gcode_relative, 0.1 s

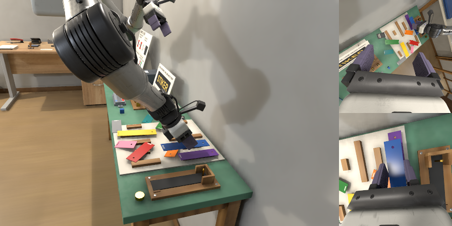R 360 -373 61, 61 0 -79, 0 -100 0, 39. L 362 36 372, 29 -61 -74, -67 -68 30, 94. Base. Camera 84 -975 465, 29 86 -42, 95 -29 6

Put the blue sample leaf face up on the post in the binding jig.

T1 G91 G1 X-9.6 Y-20.9 Z-0.4 A0.0 B0.0 C0.0 S29.1
